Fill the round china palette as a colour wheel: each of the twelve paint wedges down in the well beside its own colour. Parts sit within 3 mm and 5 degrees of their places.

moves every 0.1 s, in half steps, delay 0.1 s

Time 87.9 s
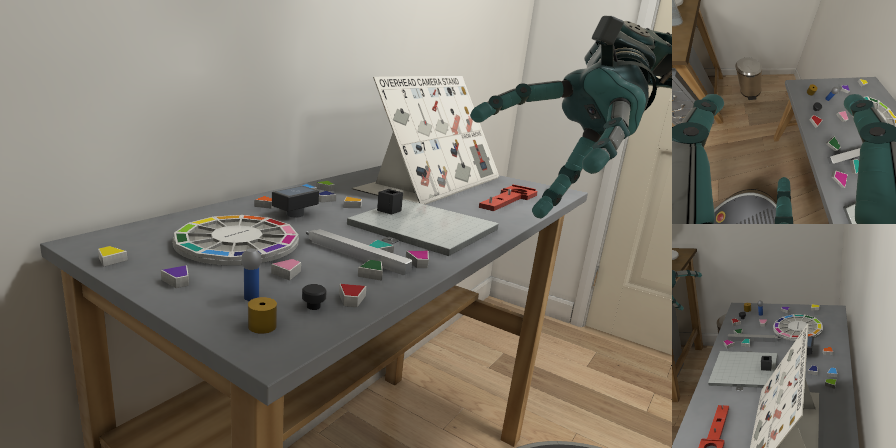C519 R557527397429560464470522593148t500416653i573542653m427542653e652492464

hold
R498502504t500506500i495497500m505497500
R496506508503500500500t500512500i490494500m510494500
R492512513506498501500i490494500m510494500
R490514517508498501500t500509500i491495500m509495500
R486518522510498503500t500506500i491495500m509495500
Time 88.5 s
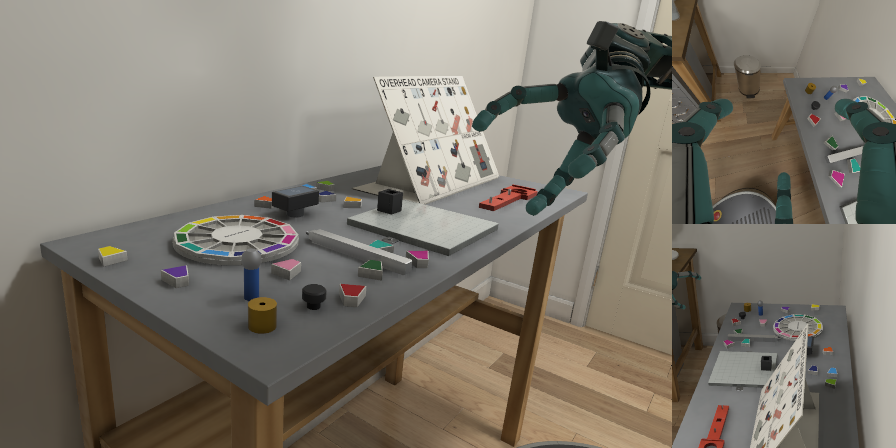C519 R556529399429560464470519593129t500427653i563536653m437536653e652492463

R484522526511498502500t500505500i491495500m509495500
R484524529511498502500t500505500i491495500m509495500
R484524529512498504500t500507500i491495500m509495500
R484524529512498504500t500508500i490495500m510495500
R484524529511498502500t500508500i490494500m510494500
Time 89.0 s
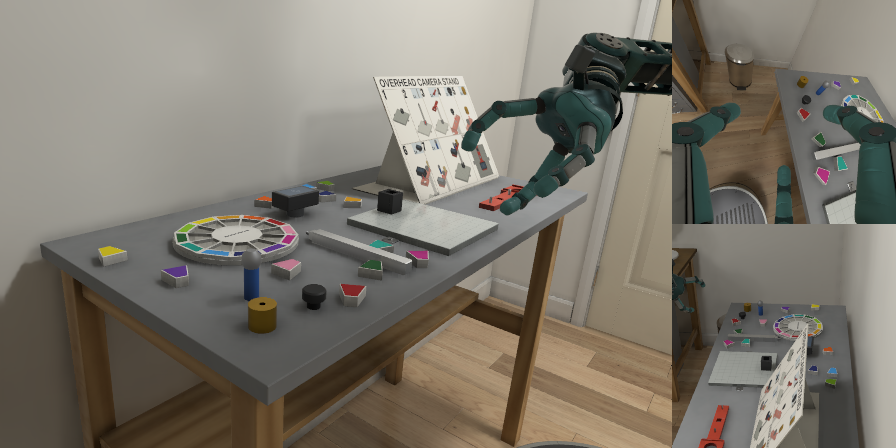C519 R552534406428562469467509594103t500437653i550529653m450529653e651492459

R484524529511498502500t500508500i490494500m510494500
R484524529513498501500t500508500i490494500m510494500
R484524529513498501500t500508500i490494500m510494500
R482524527512498504500t500508500i490494500m510494500
R484524529512498504500t500511500i495497500m505497500
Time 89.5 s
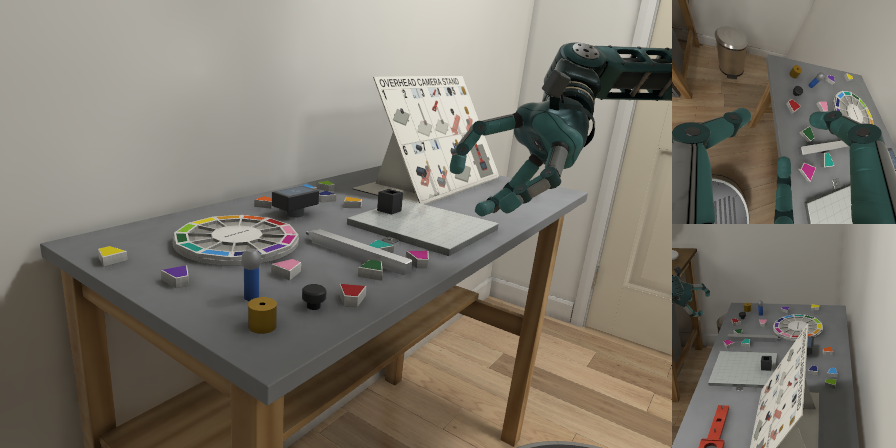C519 R547540414427563474465499594073t500449653i536521653m464521653e648493456

R484524529513498501500t500512500i495497500m505497500
R484522529513498501500t500512500
R484522529512498504500t500504499i492495498m508495498
R484524529512498504500t500514495i481489492m519489492
R484524529513498501500t500504499i497498499m503498499
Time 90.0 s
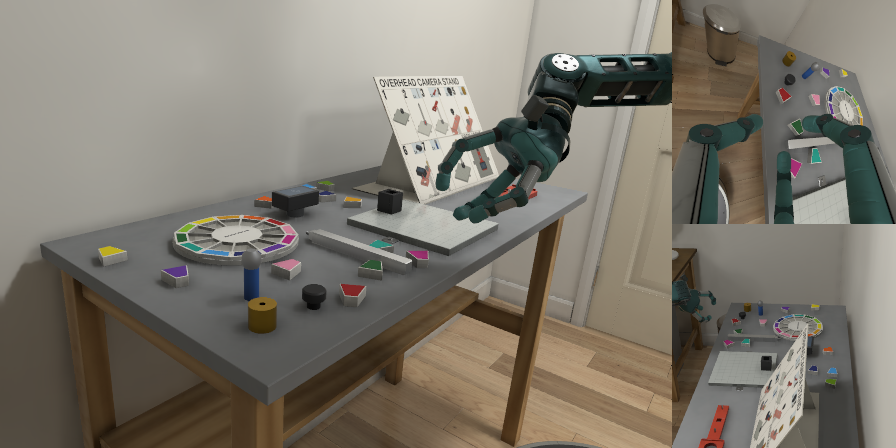C519 R543547421426564479463487592050t500463652i527516652m473516652e644494454

R482522530513498501500t500501501i506503502m494503502
R484522529513498501500
R482522530511498502500i507504502m493504502
R482520530511496502500
R483522532513496501500
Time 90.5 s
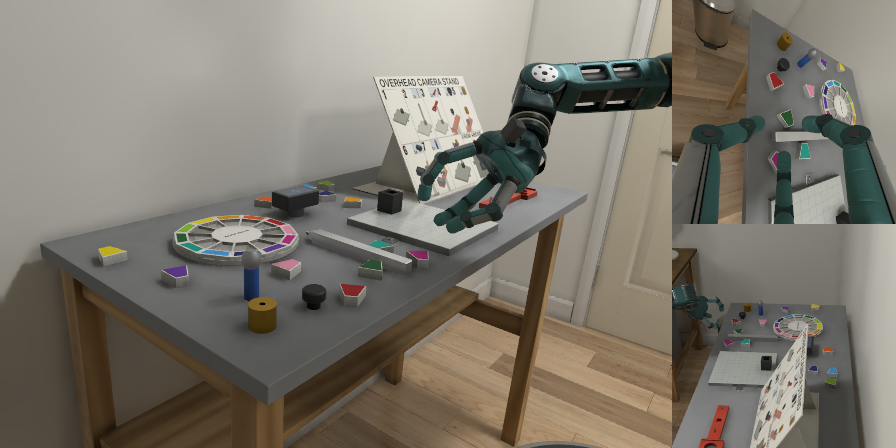C519 R539553429425565484462477589051t500466653i529517653m471517653e639495453

R484520529513498501500
R484520529511498502500
R483520532511498502500
R485520530511498502500
R486518525510498503500
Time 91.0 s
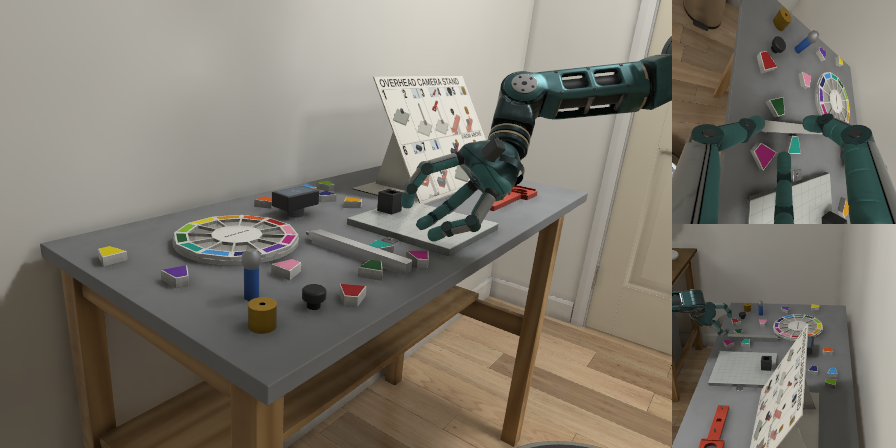C519 R534558437425565489459467585052t500466653i529517653m471517653e634495452

R488514518508498501500
R494514512507500500500
R497510507506500501500
hold
hold
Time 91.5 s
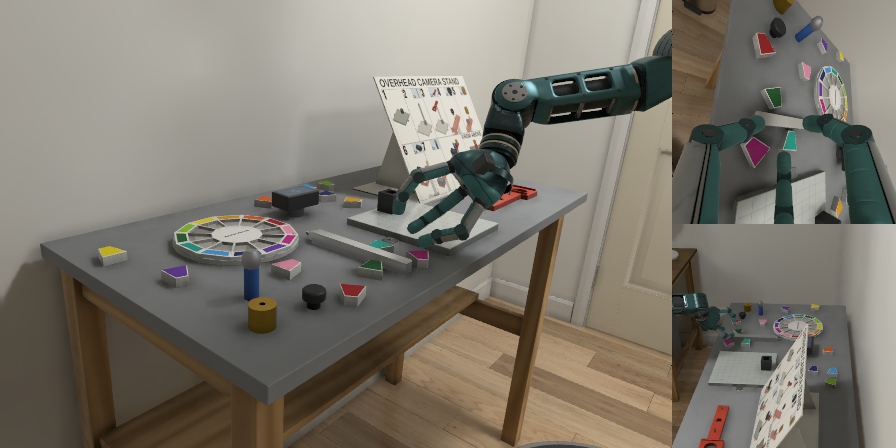C519 R532561441424564492459461583052t500466653i529517653m471517653e631495453

R501504502
R507526510
R511548519
R512546516
R510532507
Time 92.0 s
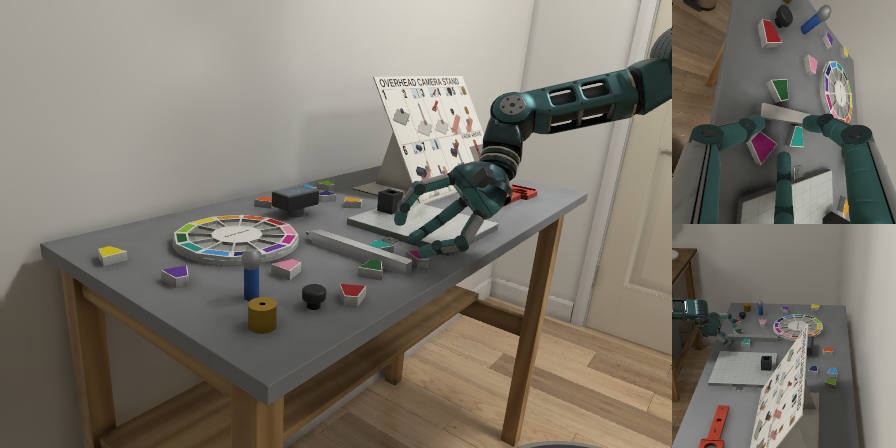C519 R533568443424564492459461583052t500466653i530517653m471517653e630495453

R506518501
R503512500
hold
hold
hold
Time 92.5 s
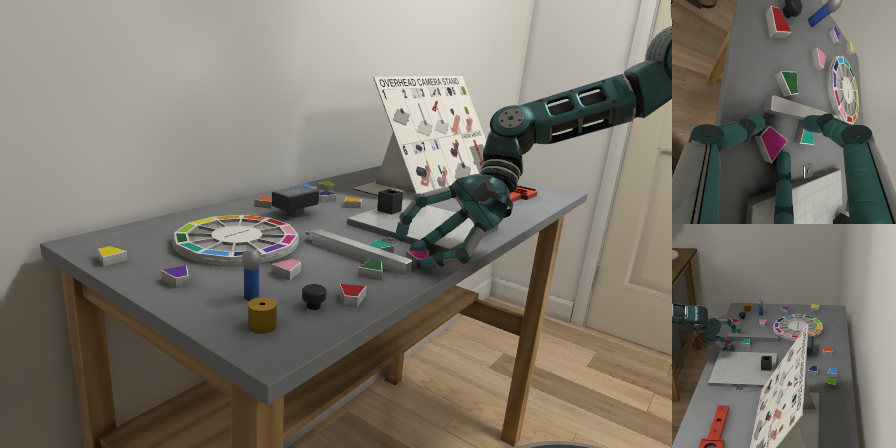C519 R535571444424564492459461583052t500466653i530517653m471517653e628495453

Rt500506500i495497500m505497500
Rt500512500i490494500m510494500
Rt500512500i489494500m511494500
Rt500502499i496498499m504498499
Rt500504497i496498497m508496496
hold
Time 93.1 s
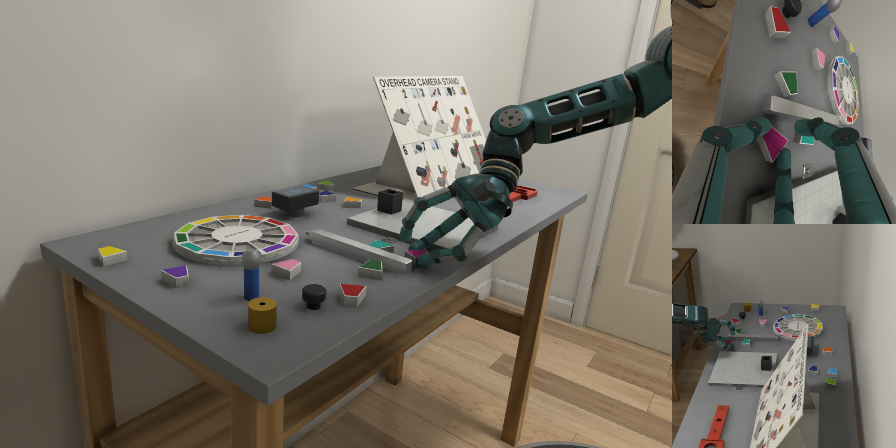C519 R535571444424564492459461583037t500472653i520512652m475514654e628495453

R500496500t500509498i495497498m510495497
R500486500t500509498
R500482500500504500500
R501484502500512500500
R503486510502522499500
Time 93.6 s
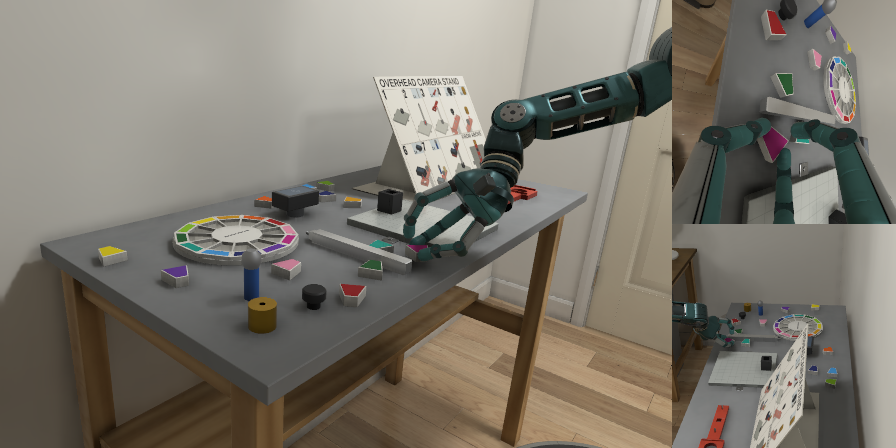C519 R534569444424564494461461584032t500473653i516509650m476514653e629495453

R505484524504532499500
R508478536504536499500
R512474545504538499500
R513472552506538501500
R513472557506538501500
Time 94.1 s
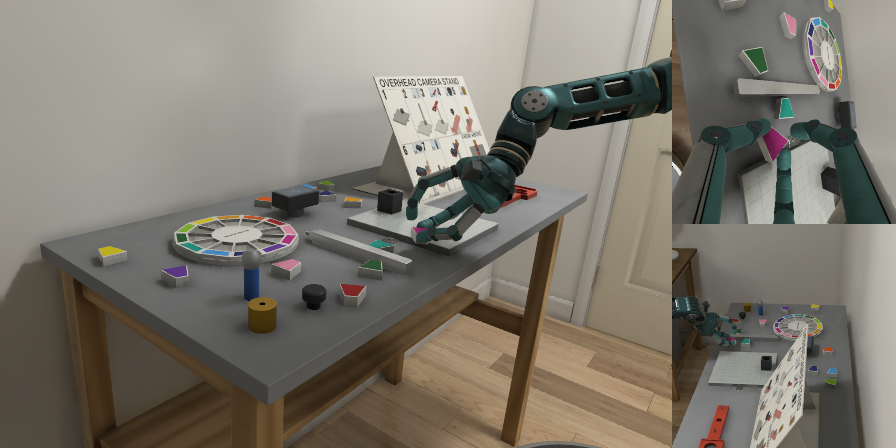C519 R536564453426565518486459590032t500473653i515509650m476514653e637495452

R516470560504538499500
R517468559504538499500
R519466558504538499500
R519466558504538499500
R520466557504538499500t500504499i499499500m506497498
